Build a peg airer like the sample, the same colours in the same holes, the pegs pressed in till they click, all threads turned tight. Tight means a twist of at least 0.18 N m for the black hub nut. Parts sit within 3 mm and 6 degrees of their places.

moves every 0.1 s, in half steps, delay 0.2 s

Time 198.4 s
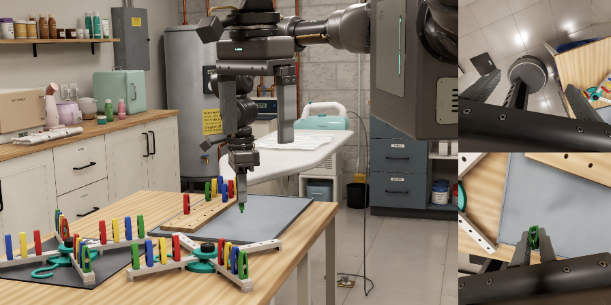C510 R510597616500600500480500598015e525498666 L511532456500600500441500581110e539447403

R549502399498472498500e432512415
R547504405500474498500
R539514427500480500500
R528522452500486500500
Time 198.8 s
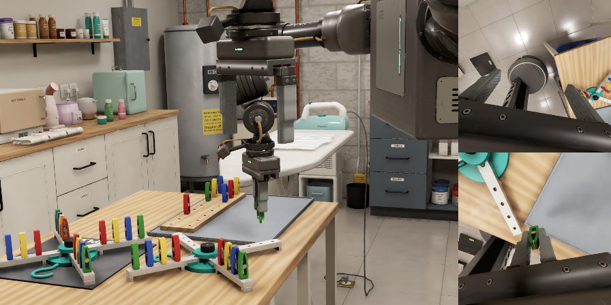C510 R520597595500600500461500592015e511501648 L511532456500600500441500581110e539447403

R514516477
R505508492498498500500
hold
hold
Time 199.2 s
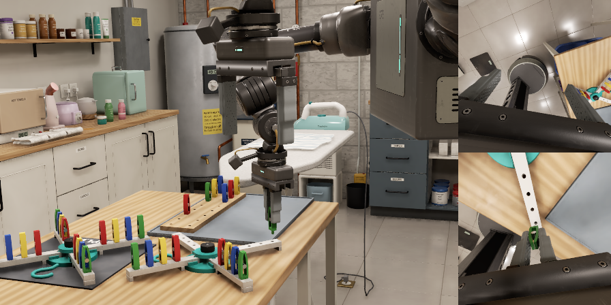C510 R524601588500600500455500589015e507505640 L511532456500600500441500581110e539447403

R498506502
R498514504
R500520504
R500520504500498500500
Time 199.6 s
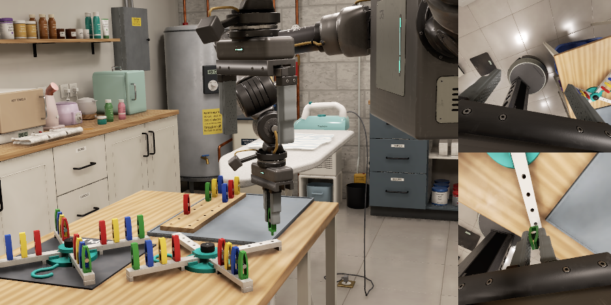C510 R524602588500600500455500589015e508506641 L511532456500600500441500581110e539447403

R500522502
R500522500
R500522500
R500524500
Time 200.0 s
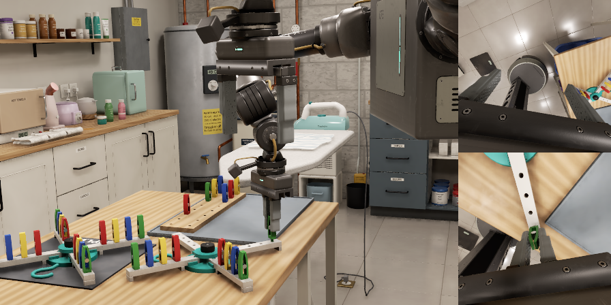C510 R524606589500600500454500589015e508510641 L511532456500600500441500581110e539447403

R500524500
hold
hold
hold
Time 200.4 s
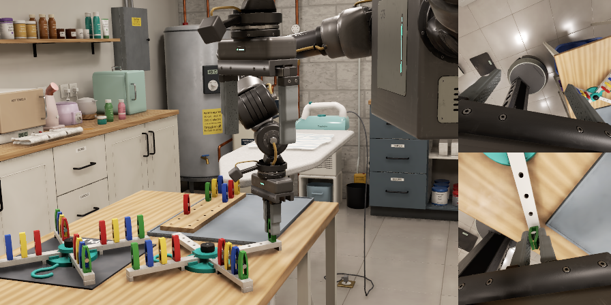C510 R524607588500600500454500589015e509511641 L511532456500600500441500581110e538447403

R500508500
R500502500500500500513
R500500500
hold
